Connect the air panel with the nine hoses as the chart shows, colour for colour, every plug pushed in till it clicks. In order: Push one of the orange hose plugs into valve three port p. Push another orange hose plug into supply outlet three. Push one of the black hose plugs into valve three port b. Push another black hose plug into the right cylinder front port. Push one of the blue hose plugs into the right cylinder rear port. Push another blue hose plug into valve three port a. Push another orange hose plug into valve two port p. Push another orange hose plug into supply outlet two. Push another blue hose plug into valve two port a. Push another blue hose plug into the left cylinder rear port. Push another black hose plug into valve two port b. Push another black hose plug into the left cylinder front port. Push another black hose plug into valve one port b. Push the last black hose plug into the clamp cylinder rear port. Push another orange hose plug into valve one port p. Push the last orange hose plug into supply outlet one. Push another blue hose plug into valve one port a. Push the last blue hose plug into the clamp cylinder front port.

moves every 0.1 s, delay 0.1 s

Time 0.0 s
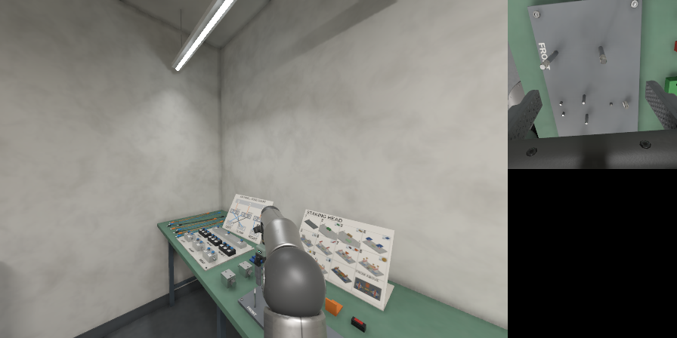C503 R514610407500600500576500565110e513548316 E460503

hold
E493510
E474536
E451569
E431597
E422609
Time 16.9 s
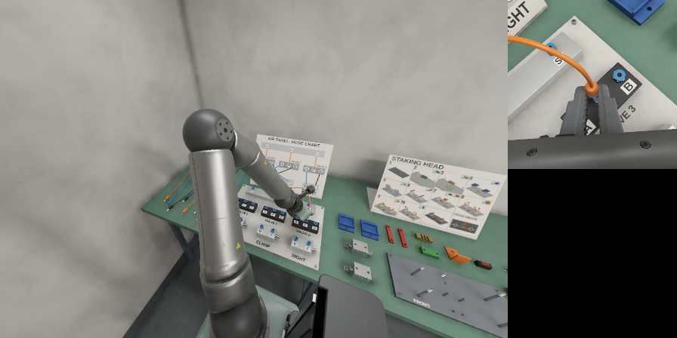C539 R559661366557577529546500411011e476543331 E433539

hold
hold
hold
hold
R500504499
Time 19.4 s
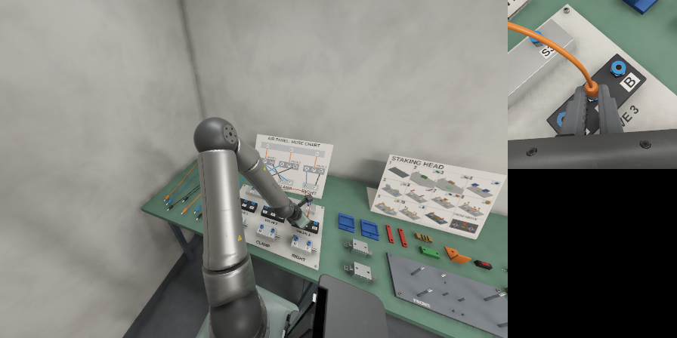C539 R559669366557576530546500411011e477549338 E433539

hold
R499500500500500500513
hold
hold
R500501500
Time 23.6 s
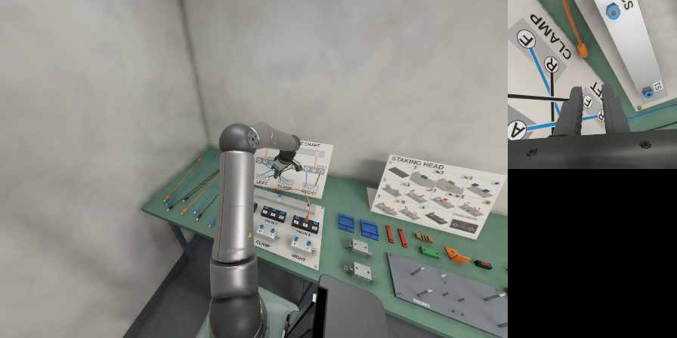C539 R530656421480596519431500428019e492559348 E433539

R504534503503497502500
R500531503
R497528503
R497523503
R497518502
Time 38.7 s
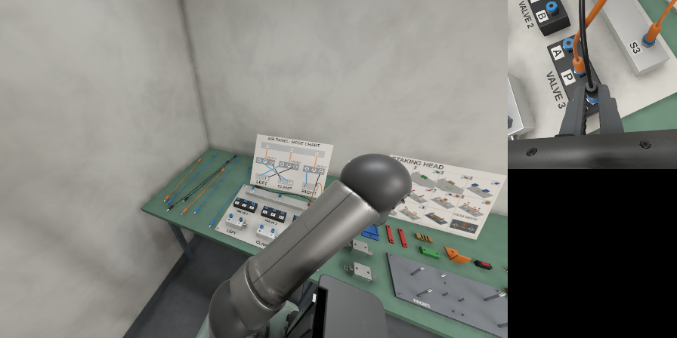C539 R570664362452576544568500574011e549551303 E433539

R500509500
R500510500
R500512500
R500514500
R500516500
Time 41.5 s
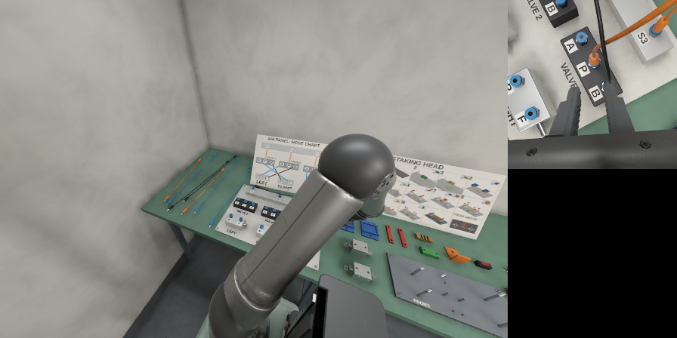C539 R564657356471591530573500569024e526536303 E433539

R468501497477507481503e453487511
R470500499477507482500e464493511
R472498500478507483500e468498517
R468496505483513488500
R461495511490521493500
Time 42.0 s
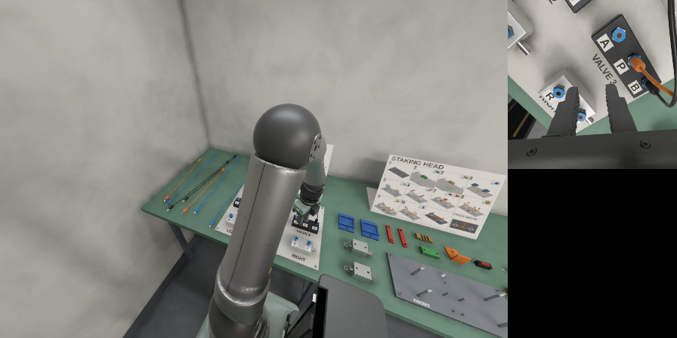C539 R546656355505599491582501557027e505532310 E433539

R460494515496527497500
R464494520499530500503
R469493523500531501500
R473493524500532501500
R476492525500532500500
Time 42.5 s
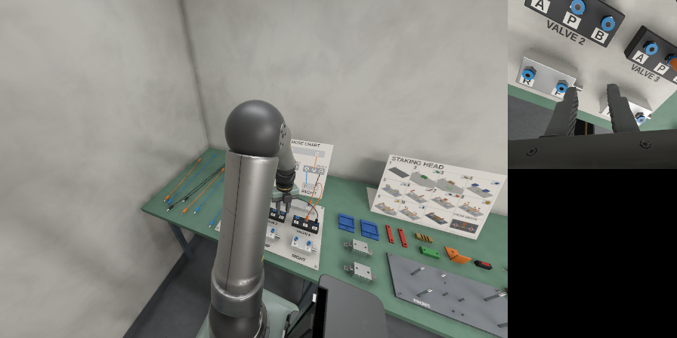C539 R526652366501598483600500507030e497533316 E433539

R480491526500532500500
R483490527500532500500
R486490527500532500503
R488491528501532500500
R490491528501532501500
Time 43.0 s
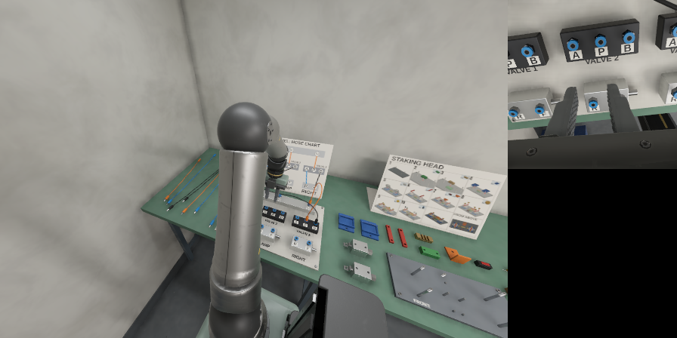C539 R516647381491598485585499447033e493536322 E433539

R492492529500532501500
R494494530500532500500e499508513
R494497531500531501500
R495499531500531502500
R494503531499532503500
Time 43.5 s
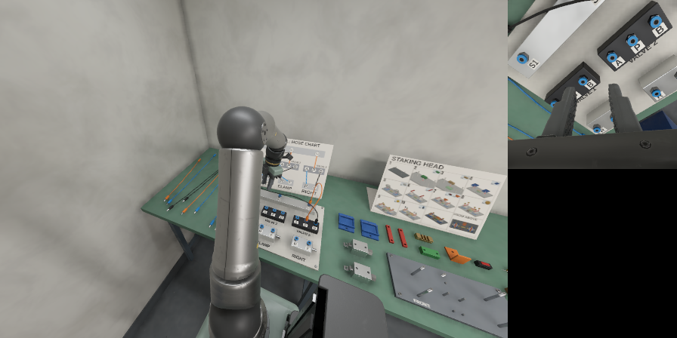C539 R512643397483598493539500408033e492542330 E433539

R494506532499532505500
R494509532500531507500
R494512532501530508500
R493517532502530509500
R493521532503530509500
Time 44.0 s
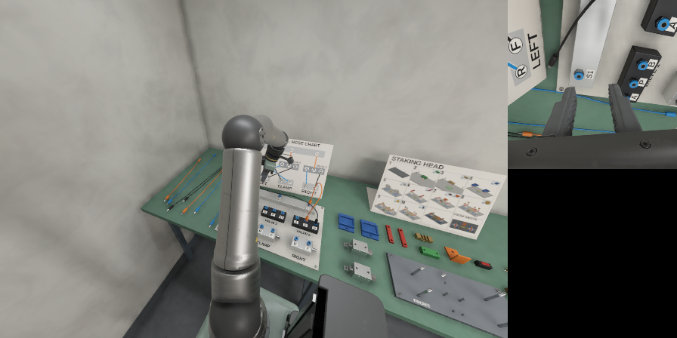C539 R509648415470595506479500402033e493550340 E433539

R494525529504528508500
R495528524504524506500
R496526516503517504500
R497521509503510502500
R498512504502504501500
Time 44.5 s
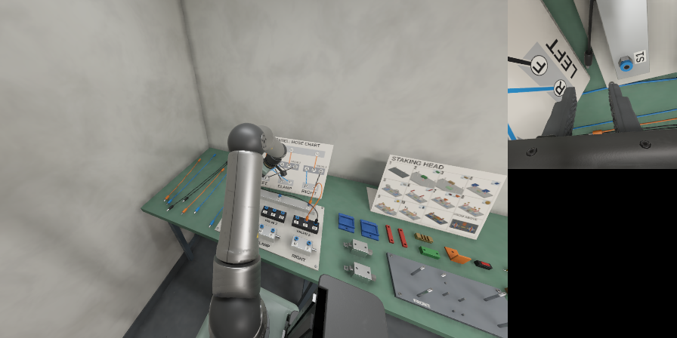C539 R506662428466591525440499420033e494557347 E433539

R499505501
R500500500500500500500
hold
R500500500500500500486
hold
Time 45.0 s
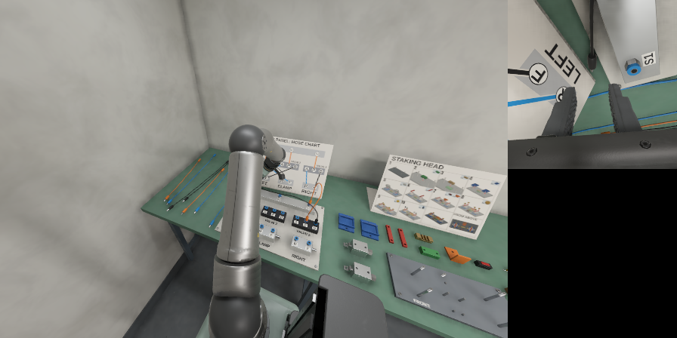C539 R506664429466590527438500422030e494558347 E433539

hold
R500501500501501501500
R499503500502503502500
R499507500502504503500
R499511500503504503500
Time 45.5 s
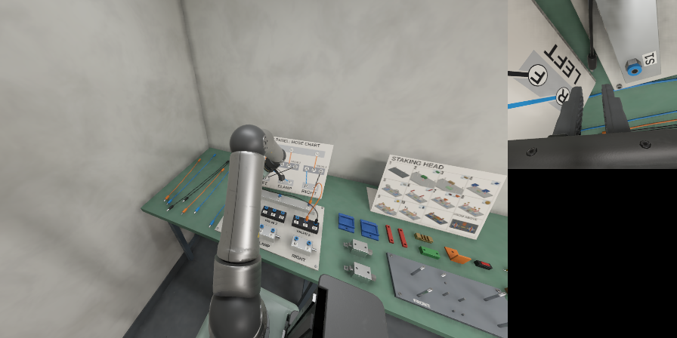C539 R505665429465589530435500424019e496558347 E433539

R498515501502503502500
R496518502501501501500
R496519504
R497517504
R497514502
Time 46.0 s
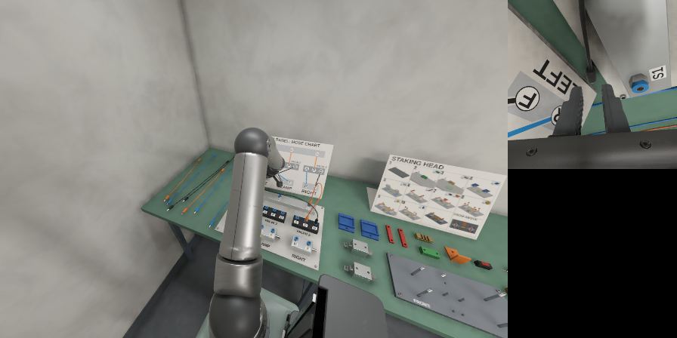C539 R504674430463587533433500426019e498563350 E433539

R497511502
R498508502
R499506501
R500503500
hold
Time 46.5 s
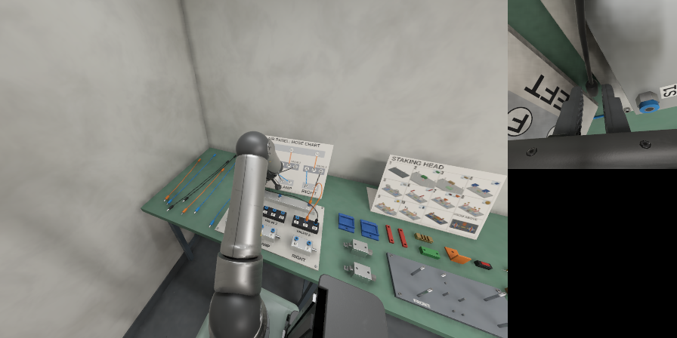C539 R503679431463587533433500426019e498565352 E433539

R500500500
R500500500500500500481
hold
hold
hold
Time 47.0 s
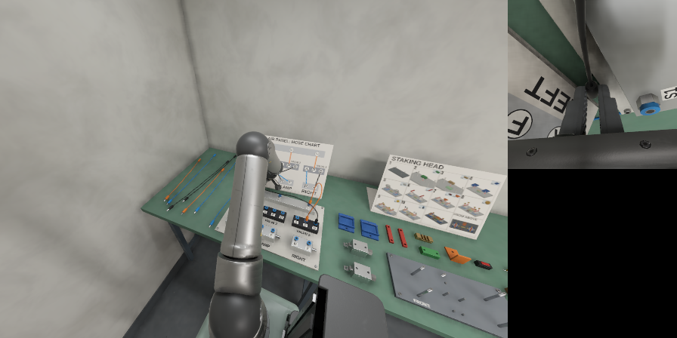C539 R503679431463587533433500426011e498565352 E433539

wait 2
R500490499
R502478496499500499500
R507467486495500495500
R512460476492500491500
R516458467490500488500
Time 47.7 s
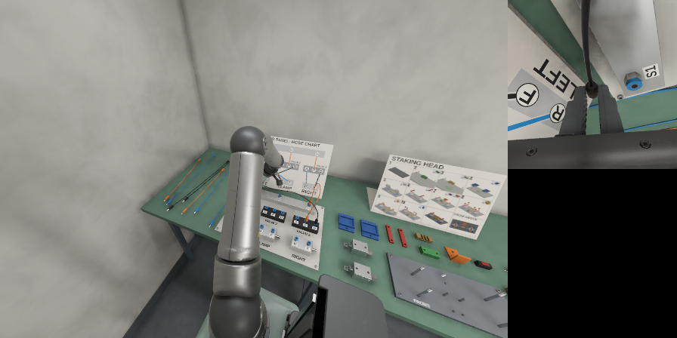C539 R506666425470591528433500426011e492556345 E433539

R521462459487500487500
R524467454486499485500
R525472451485499484500
R526476450485498483500
R528480449484497482500
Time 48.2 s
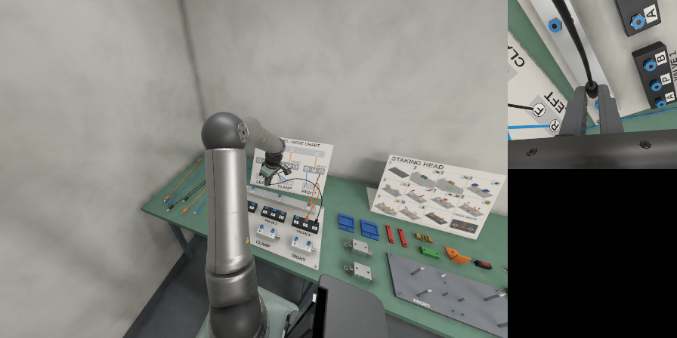C539 R519648400497600503435501424011e480543331 E433539

R528485447484497482500e485489482
R529489446485497482500
R530493446485496482500
R529498446485496481500
R529502447486496481500
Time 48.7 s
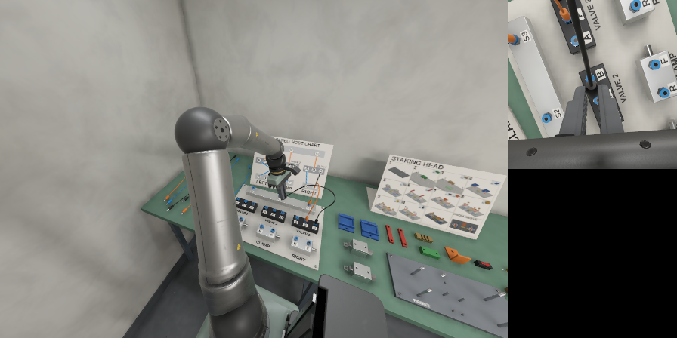C539 R534643370531592477440500420011e472539323 E433539

R529506446487496482500
R530512447487496483500
R529517451489497484500
R525523460491497487500
R520527469493498490500
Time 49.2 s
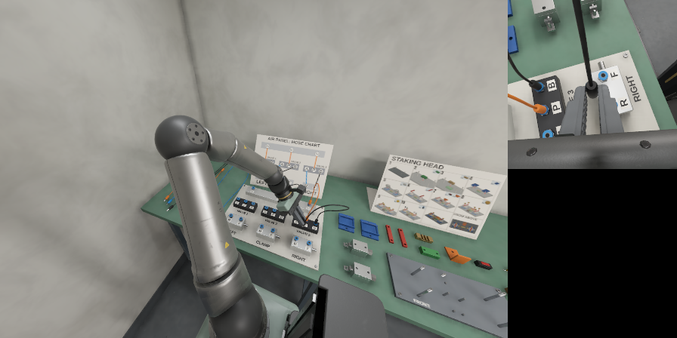C539 R550651344558572462445500416011e460547330 E433539

R514525480496499493500
R508518490498499497500
R503509496
R501503500500500500500
hold
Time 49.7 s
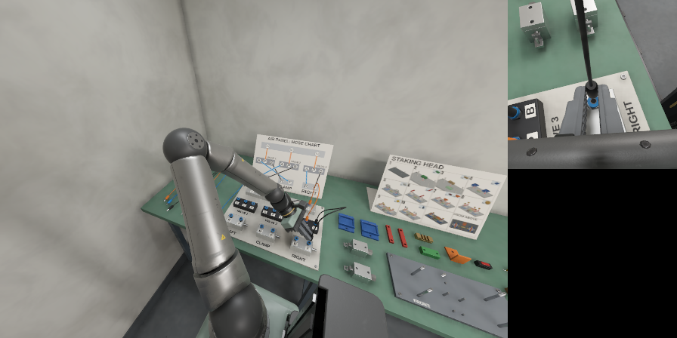C539 R554659338563567460446500416011e457556339 E433539

R500500500
hold
hold
R500503500
R500507501
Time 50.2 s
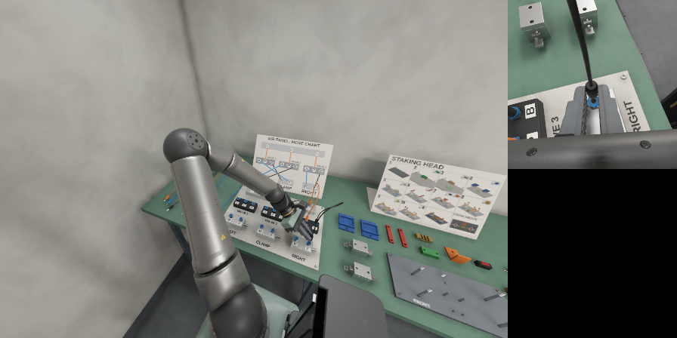C539 R554659338563567460446500416011e457556339 E433539

R500508501
R500507500
R500507500
R500509500
R500510500e503506506
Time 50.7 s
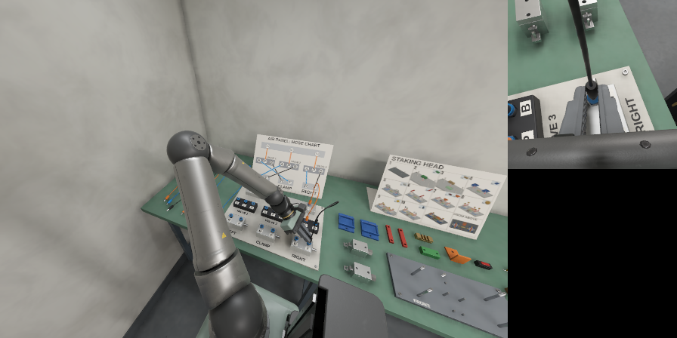C539 R554664338563567460446500416011e457560342 E433539

R500511500e504506506
R500511500e503506506
R500512500e503506506
Re505502504
hold
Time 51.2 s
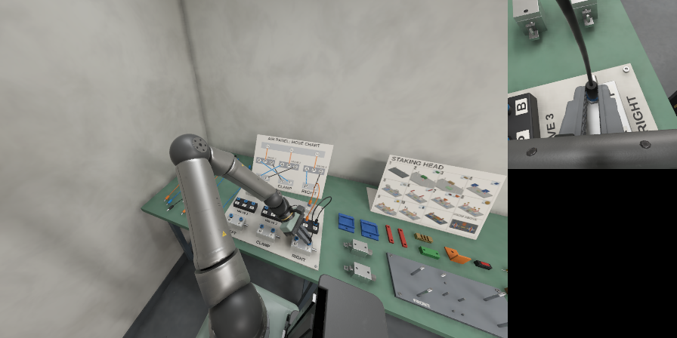C539 R554666338564565459446500416011e456563345 E433539

hold
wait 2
R500505500
R500502500
R500500500
R500499500
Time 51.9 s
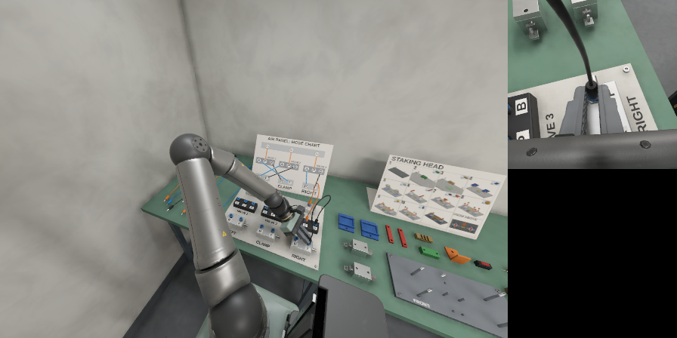C539 R554666338563566460446500416011e457561344 E433539

hold
hold
hold
R500499500500500500513
R500500500
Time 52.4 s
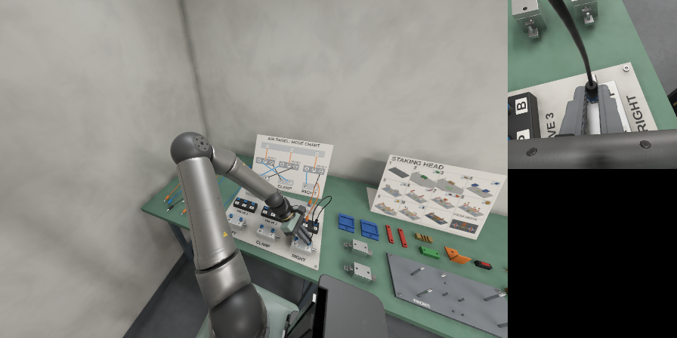C539 R554666338563567460446500416024e458561343 E433539

hold
hold
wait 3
R494493504
R487486511501500502500
R478482523504500506500
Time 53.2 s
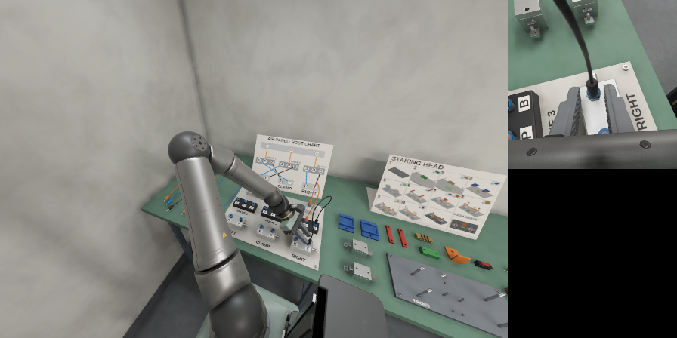C539 R551663340562568461446500416024e457558340 E433539

R470482534507499511500
R466485540508494515500
R466490543509488517503
R466495543508484518500
R466497540507481518500
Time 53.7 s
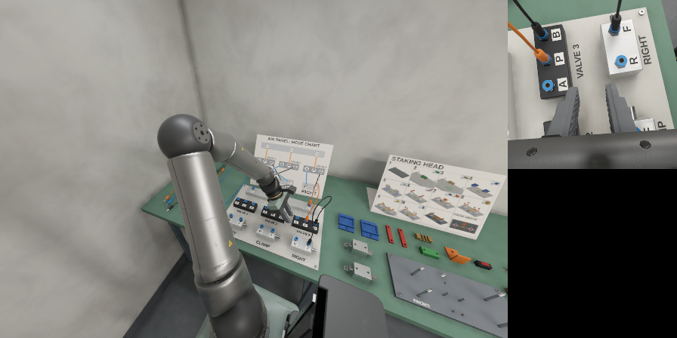C539 R533656362544587480461499408027e466541324 E433539

R466498538507480519500
R466498535505479520500
R466498531503478520500
R464498527502478520503
R462497523500478520500
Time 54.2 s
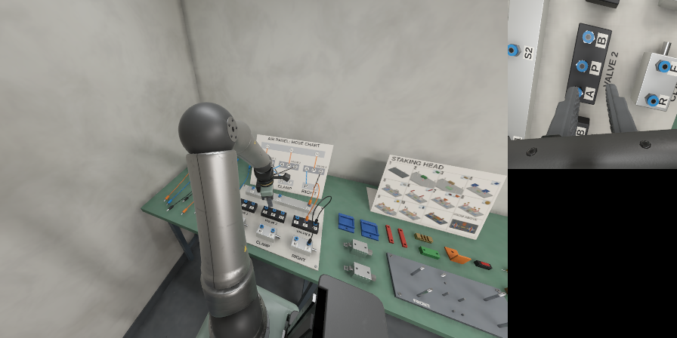C539 R514654381513599500501500400030e481535319 E433539

R461497520498478520500
R459497515496477520500
R458497510495477520500
R457498504493477519500e512511517
R457499499491477518504e509513519
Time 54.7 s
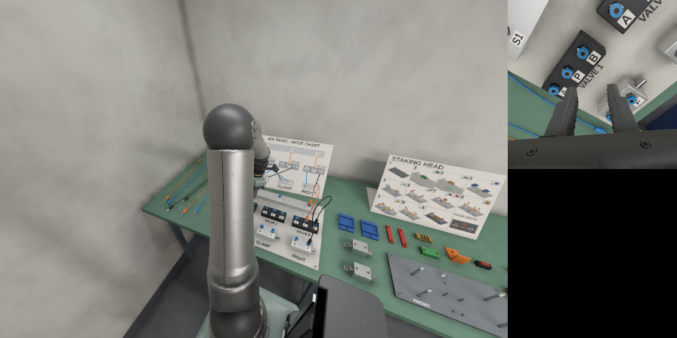C539 R491652388478597489544500410030e488538325 E433539

R457500495490478516500e504515522
R456501492489478515500
R457504489487478514500
R458507487486478513500
R458512486486478512500
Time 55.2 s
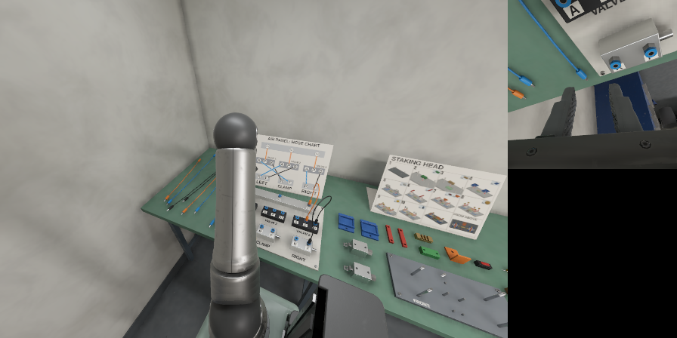C539 R466653383464582455578499437034e487548338 E433539

R460518485486479510500
R466524485487482507500
R474526486489486505500
R485523489493491504500
R493518493497496502500
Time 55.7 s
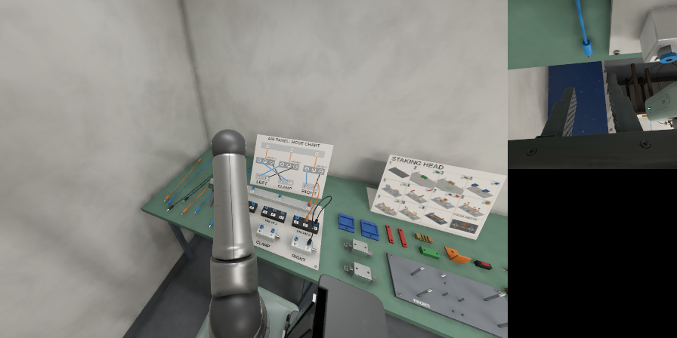C539 R450665375472565429593500464034e480565352 E433539

R498509497
R500503499500500500500
hold
hold
R499504498500500500495
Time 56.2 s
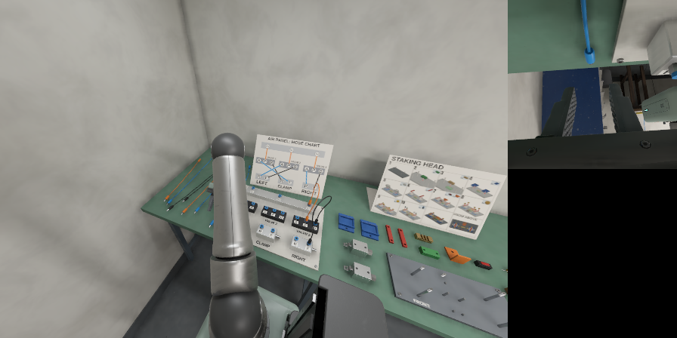C539 R450667374473564428594500465034e480567353 E433539

R498509496500500500491
R497515493
R497519490
R497521490501500500500
R497519491
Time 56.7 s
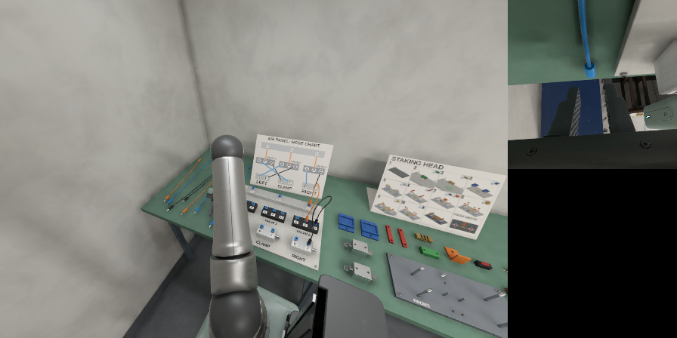C539 R448676370473564428594500465025e478570355 E433539

R498514493
R498509496
R499504498
hold
hold
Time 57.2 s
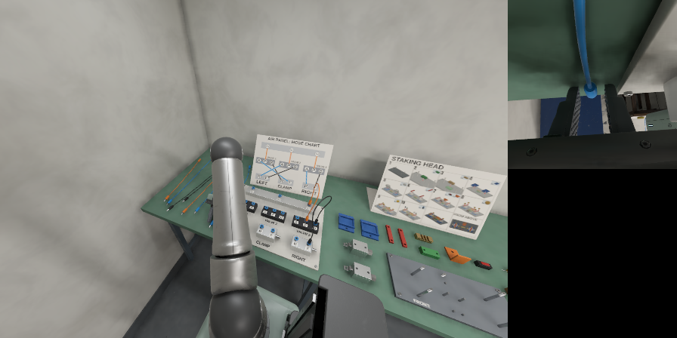C539 R447680368473564428594501465025e478571356 E433539

R500500500500500500475
hold
hold
hold
hold
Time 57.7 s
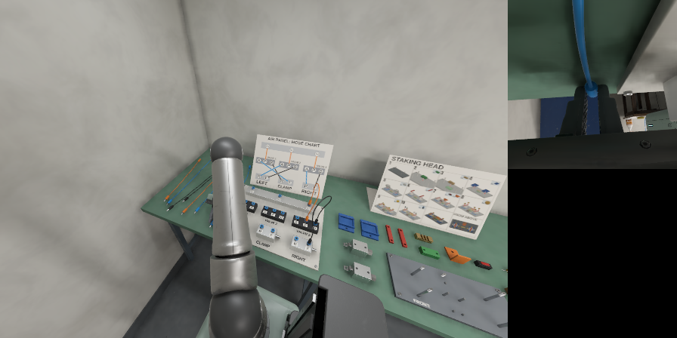C539 R447680368473564428594501465011e478571356 E433539

hold
R500492502500500499500
R501482505502501498500
R502472513510504496500
R503467521517507494500
R505466527521509491500
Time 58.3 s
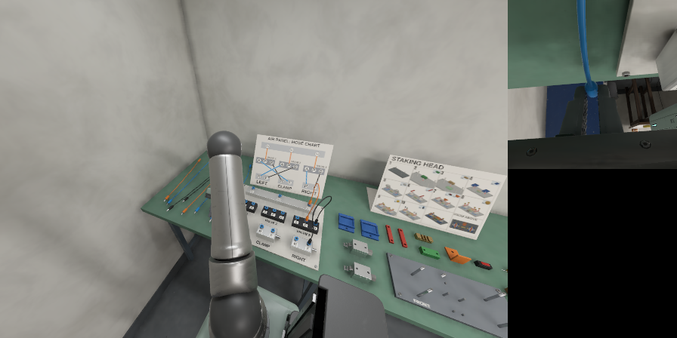C539 R448669374473575440591500459011e477559348 E433539

R508469531523509488500e498462465
R510472531523509487500
R513475531524510486500
R516476529524510485500
R519476528523510484500
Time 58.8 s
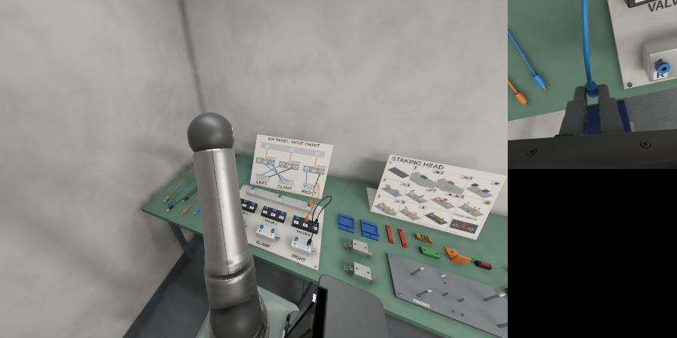C539 R455654391489598484582500443011e474542329 E433539

R525478525522511482500
R530479520521512481500
R535481513520512481500
R541485507519512480500
R544489499518513479500
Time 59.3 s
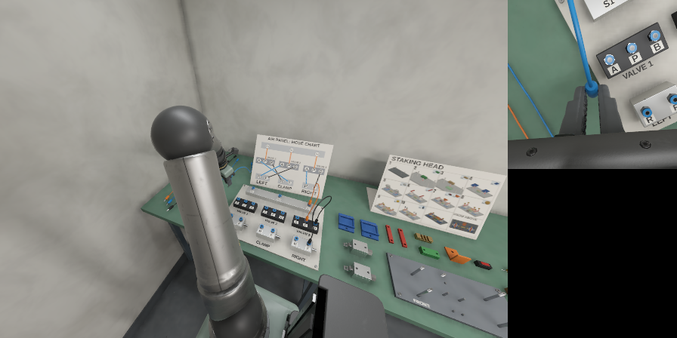C539 R473643400524595522567500426011e466535314 E433539

R545492492516514480500
R547494485512515481500
R549497480509516484500e479505492
R548500474505517490500e490503497
R548503469501519496500e501500501
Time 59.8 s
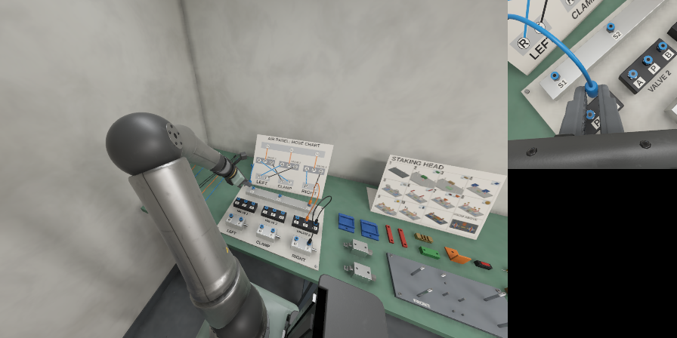C539 R498640391558577528543501410011e456535307 E433539

R546506466500519499500e506499503
R543507464500518499500e507499503
R541507462499517499500e506499502
R539508460499517500500
R536509458500516500500
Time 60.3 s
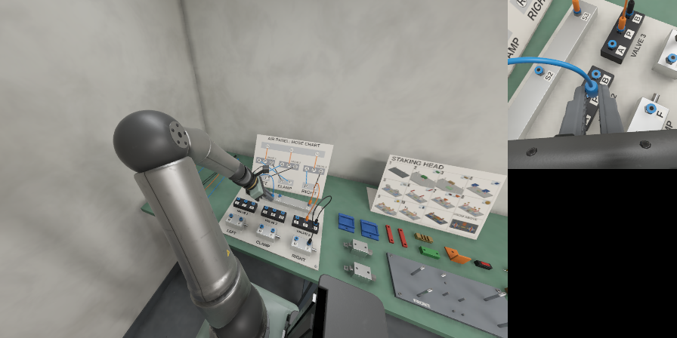C539 R522644371564576506509500400011e460534308 E433539

R533510456500515500500
R530513455500514500500
R527516456500513500500
R523521463500511500500
R519525472499508500500
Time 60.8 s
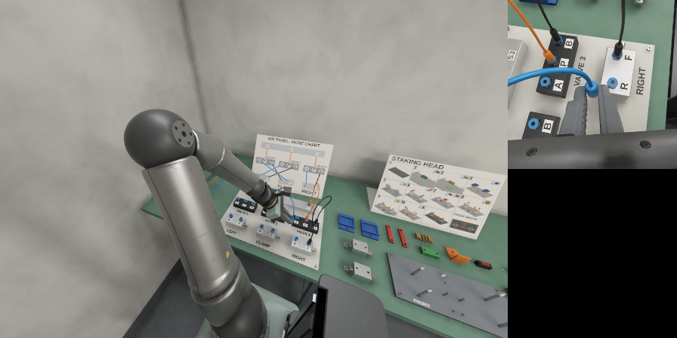C539 R538652347564576490484501401011e460537314 E433539

R512523484499505500500
R507517493500503500500
R503509498
hold
hold
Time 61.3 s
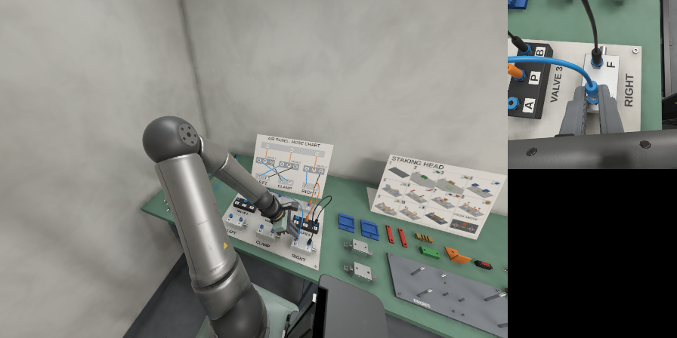C539 R542660342563576486478500402011e458543323 E433539

hold
hold
R500504501
R500507502
R500507501e501504507
R500507500
